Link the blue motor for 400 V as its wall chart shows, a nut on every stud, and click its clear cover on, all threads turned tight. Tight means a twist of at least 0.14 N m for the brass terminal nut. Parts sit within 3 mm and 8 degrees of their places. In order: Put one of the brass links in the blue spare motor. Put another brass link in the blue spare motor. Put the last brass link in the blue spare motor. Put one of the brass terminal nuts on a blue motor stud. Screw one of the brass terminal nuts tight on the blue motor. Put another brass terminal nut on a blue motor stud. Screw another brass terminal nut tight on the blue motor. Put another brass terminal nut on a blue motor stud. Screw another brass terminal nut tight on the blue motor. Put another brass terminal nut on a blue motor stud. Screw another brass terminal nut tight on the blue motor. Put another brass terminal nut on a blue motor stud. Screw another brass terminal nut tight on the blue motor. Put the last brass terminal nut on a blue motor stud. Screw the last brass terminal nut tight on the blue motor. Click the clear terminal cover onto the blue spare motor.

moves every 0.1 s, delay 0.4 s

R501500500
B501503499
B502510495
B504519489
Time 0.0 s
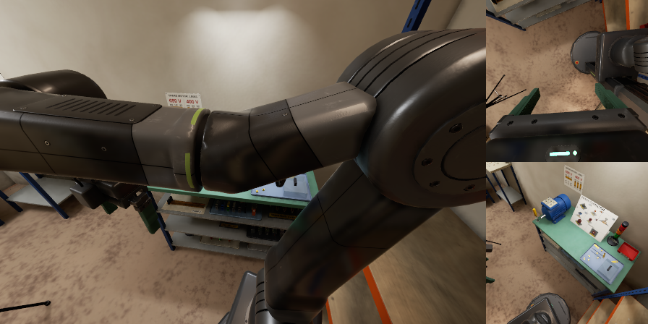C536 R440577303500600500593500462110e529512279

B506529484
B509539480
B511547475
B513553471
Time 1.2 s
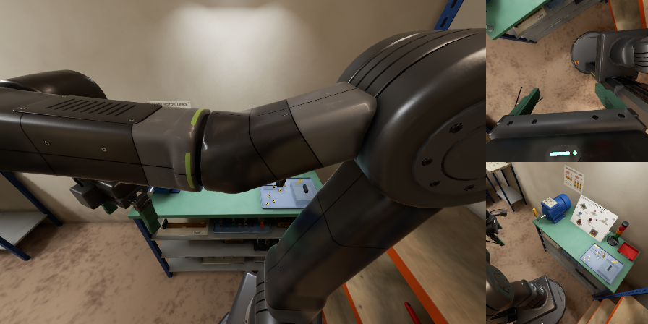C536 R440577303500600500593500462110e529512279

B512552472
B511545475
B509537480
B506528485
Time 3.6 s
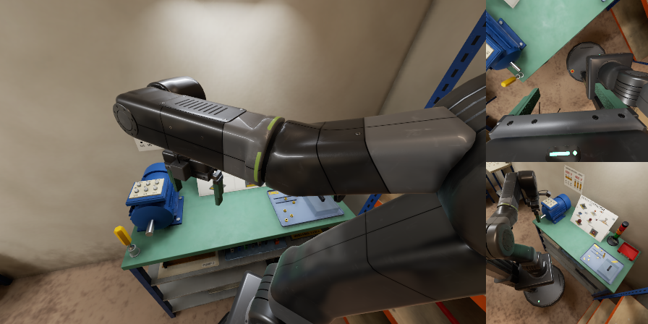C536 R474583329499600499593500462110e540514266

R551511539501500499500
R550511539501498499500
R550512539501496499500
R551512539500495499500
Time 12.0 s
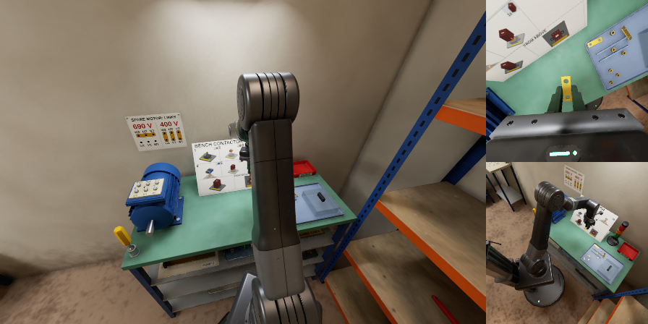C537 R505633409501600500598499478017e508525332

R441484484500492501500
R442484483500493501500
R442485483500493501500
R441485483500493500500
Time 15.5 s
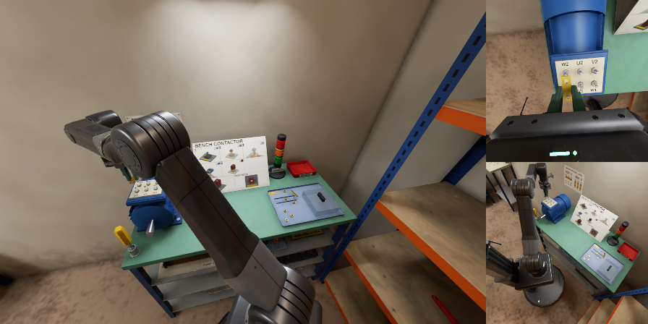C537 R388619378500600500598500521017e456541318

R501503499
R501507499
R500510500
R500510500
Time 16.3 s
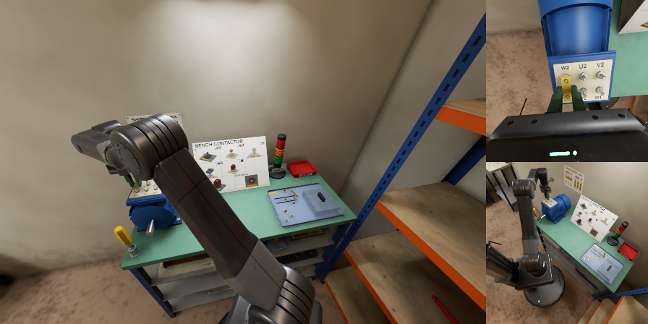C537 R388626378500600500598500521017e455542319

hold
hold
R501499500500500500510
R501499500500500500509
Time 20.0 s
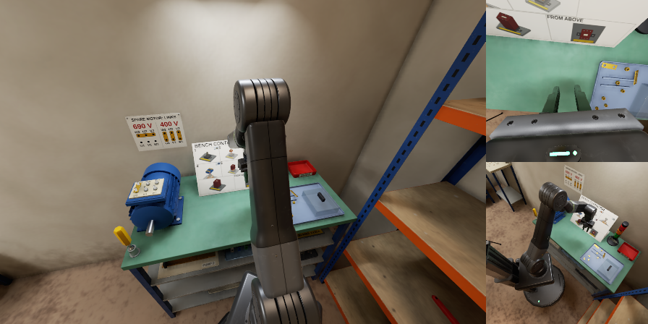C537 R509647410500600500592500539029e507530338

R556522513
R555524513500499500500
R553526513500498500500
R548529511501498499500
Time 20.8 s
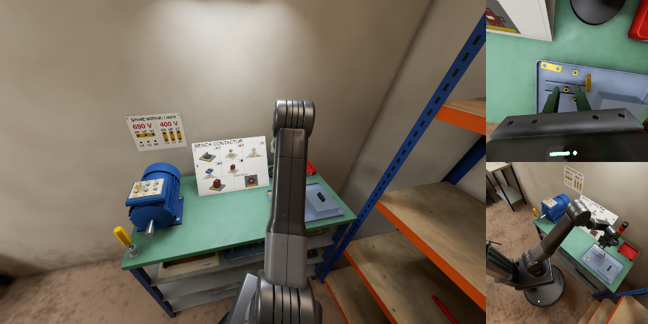C537 R559668423500600499590501544029e533549360

hold
hold
R500499499
hold
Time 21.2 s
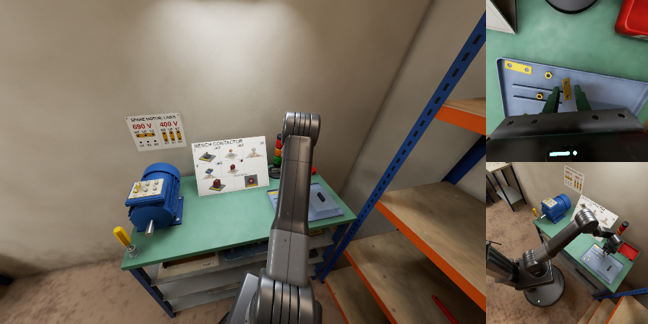C537 R569678425500600499589501546029e539557365

hold
R499499499
R498499498
hold
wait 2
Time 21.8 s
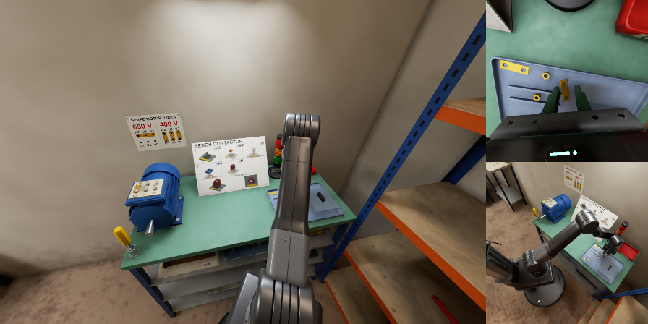C537 R570679426500600500589500546029e539557365

R500504499
R500510499
R500512499
R500510499
R502506500
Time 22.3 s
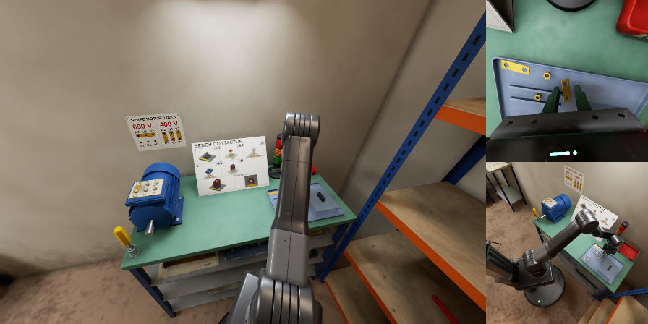C537 R569679425500600500589500546029e539557365

R505501502
R507499502
R506499502
R503499501
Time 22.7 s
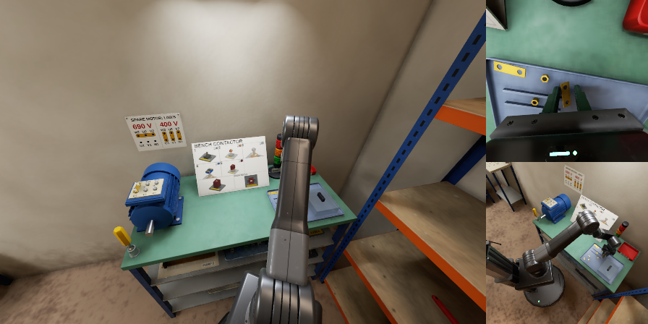C537 R569684425500600500589500546029e539559367

hold
R498499497
R496500495
hold
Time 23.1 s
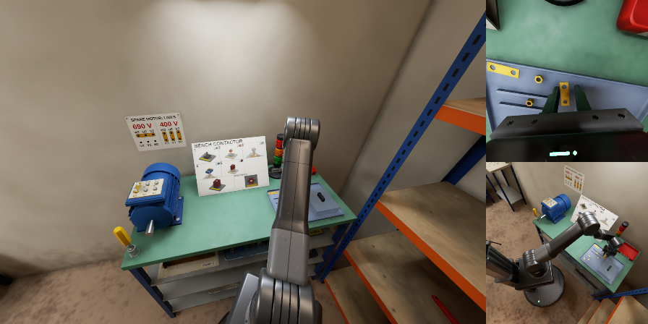C537 R572684427500600500589500546029e540560367

hold
hold
R499499499501500500479
hold
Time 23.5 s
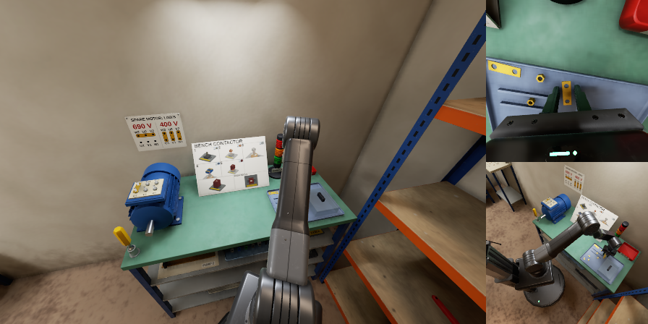C537 R571684425500600500589500546029e540560367

R500499499500500500500
hold
hold
hold
hold
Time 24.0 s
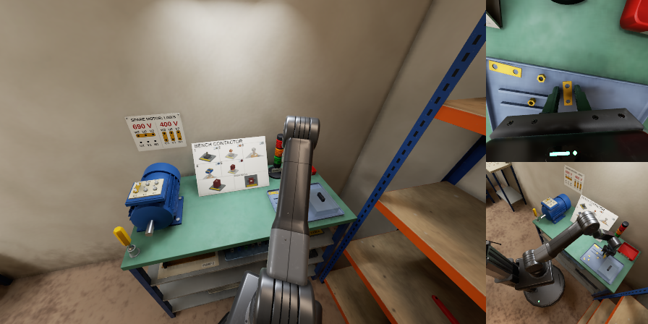C537 R571684426500600500589500546023e540560367

hold
R500499500
R500498500500500500522
R500497500
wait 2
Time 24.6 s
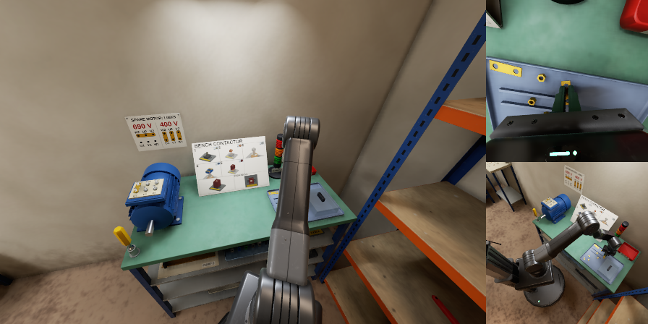C537 R571683426500600500589500546005e540560367

hold
hold
R500500499
R500501499
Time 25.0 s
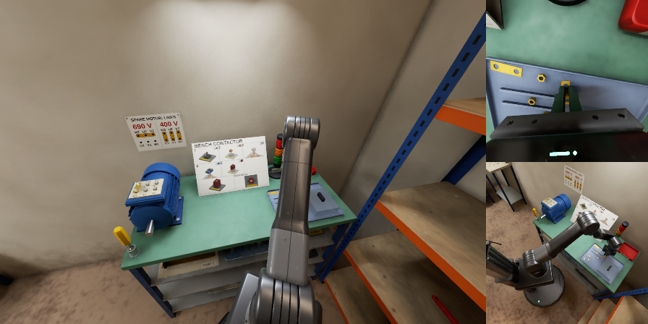C537 R571683426500600500589500546018e540559367

R500503499
hold
hold
R499499499500500500481
hold
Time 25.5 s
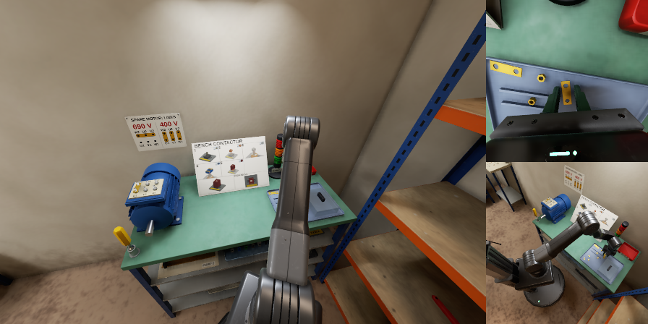C537 R571683426500600500589500546027e540560367

hold
hold
hold
hold
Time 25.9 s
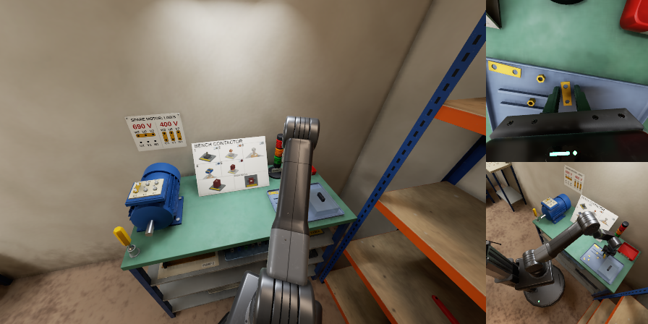C537 R571684426500600500589500546027e540560367

hold
hold
R500488499
R499474499
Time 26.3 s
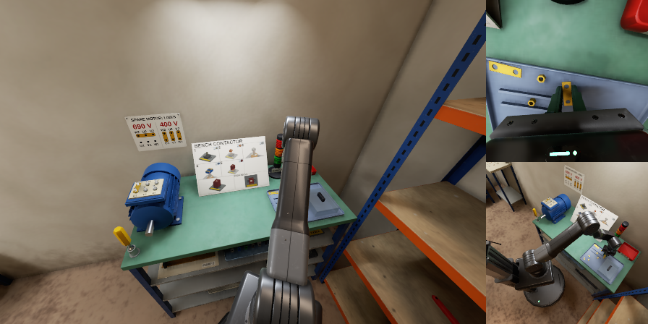C537 R571684426500600500589500546017e540560367

R492460497501501500500
R481455494500502500500
R465456490500503500500
R452463488
R445469486499502500500
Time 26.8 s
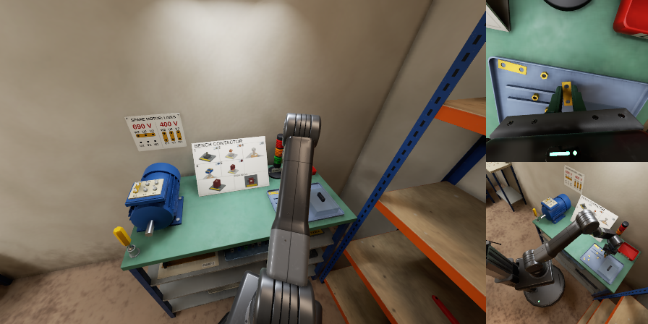C537 R569674425500600500589500546017e538554363

R443472485499502500500
R442474485500502500500
R441476485500502500500
R441478485500502501500
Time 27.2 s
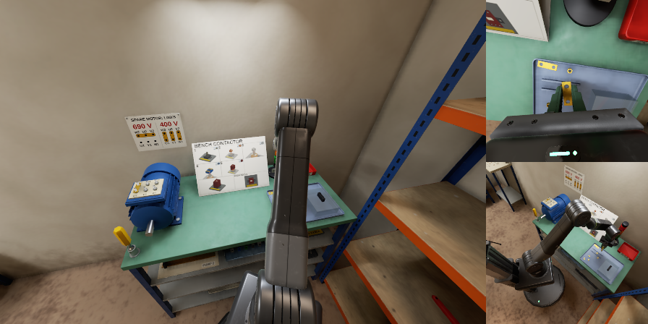C537 R554660422500600501590499543017e530543355

R441479485500502501500
R441479484500502501500
R440480484500502500500
R440481484500503500500
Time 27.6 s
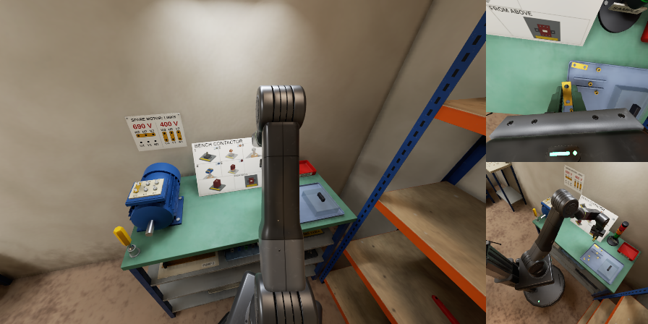C537 R526648415501600500592499540017e514532343

R440482484500503501500
R440482484500502501500
R440482485499502501500
R440483485499503501500
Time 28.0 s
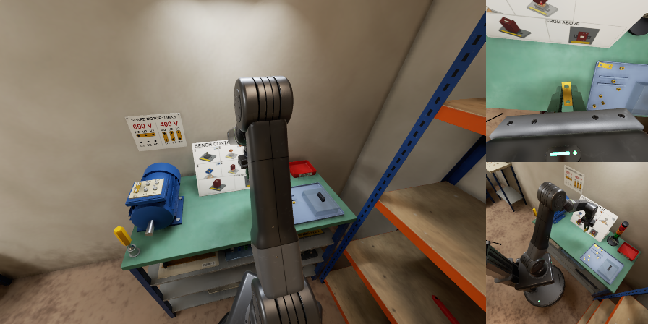C537 R503640409501600501593499537017e506528335

R440484484500503501500
R440484484500503501500
R439485484500503500500
R439486485500502500500
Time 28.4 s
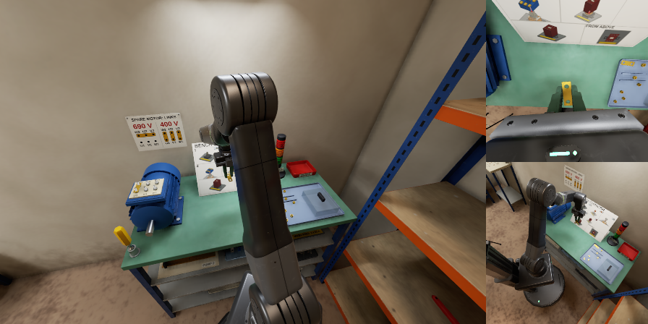C537 R474632402501600500594500533017e495525326

R439486484500502501500
R440487484500503501500
R439488484500503501500
R439490484500503501500
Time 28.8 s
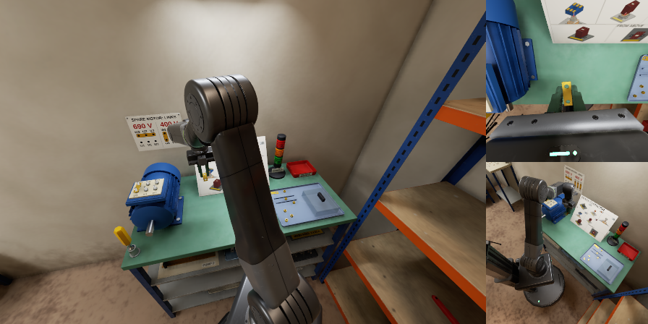C537 R447626396501600500596499529017e485526322

R439491484500503500500
R442494485500502500500
R447497487500502501500
R461503490
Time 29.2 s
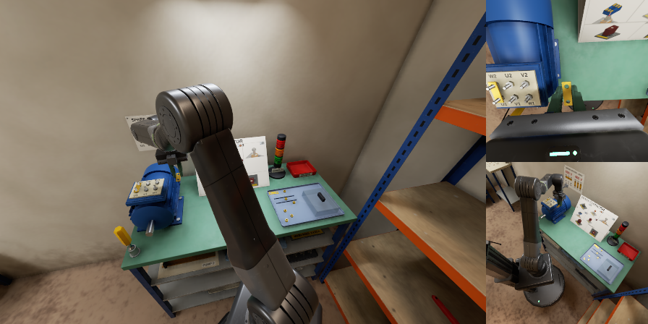C537 R421621389500600500597500525017e474530320

R476506493
R489505497
hold
hold
